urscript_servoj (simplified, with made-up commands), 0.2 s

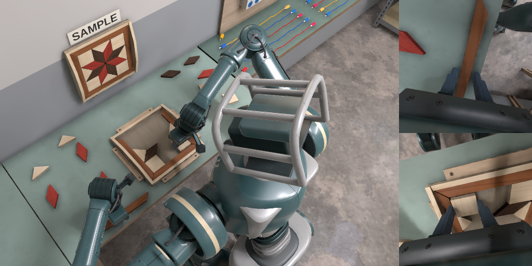R joints 112 13 -103 121 -87 76 -74, 329 4 32, 21 0 -98, -1 100 0, 48. L joints 86 94 -81 142 -86 93 -44, 262 330 21, 0 0 -100, -100 4 0, 33. Torso joints 254. Base. Camera -122 422 1051, 36 -40 -84, -67 -74 6
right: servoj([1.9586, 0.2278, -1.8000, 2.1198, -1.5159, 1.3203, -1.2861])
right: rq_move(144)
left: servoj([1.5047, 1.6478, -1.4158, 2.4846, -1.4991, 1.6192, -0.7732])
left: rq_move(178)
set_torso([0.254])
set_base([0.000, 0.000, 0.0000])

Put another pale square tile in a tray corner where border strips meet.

right: servoj([1.9554, 0.2321, -1.8062, 2.1303, -1.5246, 1.3165, -1.2793])
right: rq_move(162)
left: servoj([1.4988, 1.6484, -1.4206, 2.4860, -1.5075, 1.6115, -0.7725])
